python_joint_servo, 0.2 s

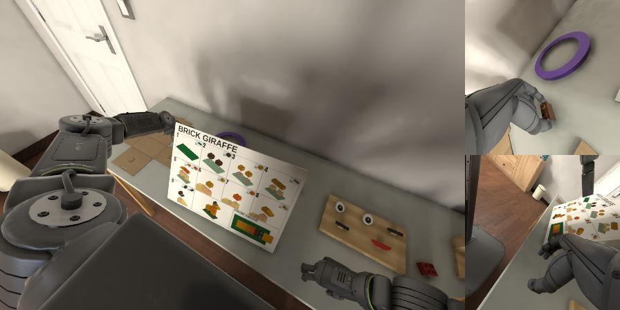R joints 91 60 -137 139 -133 24 -173, 264 -121 847, -1 0 -100, 7 100 0, 47, tips 13 9 104, 20 68 105, 5 69 105, -9 34 55, -18 32 50. L joints 54 65 -86 57 130 -29 -56, 526 503 778, 0 0 -100, -94 33 0, 15, tips 11 -19 104, 17 -57 106, 5 -37 58, -8 -34 52, -17 -33 48. Torso joints 739. Base. Head 31 50. Camera 119 41 1405, 55 33 -77, 52 -86 0
right.servo_j([1.583, 1.042, -2.397, 2.423, -2.325, 0.419, -3.014])
right.gripper.move(0.047)
right.move_thumb(0.013, 0.009, 0.104)
right.move_index(0.020, 0.068, 0.105)
right.move_middle(0.005, 0.069, 0.105)
right.move_ring(-0.009, 0.034, 0.055)
right.move_little(-0.018, 0.032, 0.050)
left.servo_j([0.941, 1.133, -1.497, 0.993, 2.263, -0.511, -0.986])
left.gripper.move(0.015)
left.move_thumb(0.011, -0.019, 0.104)
left.move_index(0.017, -0.057, 0.106)
left.move_middle(0.005, -0.037, 0.058)
left.move_ring(-0.008, -0.034, 0.052)
left.move_little(-0.017, -0.033, 0.048)
torso.move(0.739)
base.move(0.000, 0.000, 0.000)
head.move(0.541, 0.878)

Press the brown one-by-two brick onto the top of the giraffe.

left.gripper.move(0.000)
left.move_thumb(0.015, -0.043, 0.096)
left.move_index(0.017, -0.034, 0.097)
left.move_middle(0.005, -0.037, 0.057)
left.move_ring(-0.008, -0.034, 0.050)
left.move_little(-0.017, -0.033, 0.046)
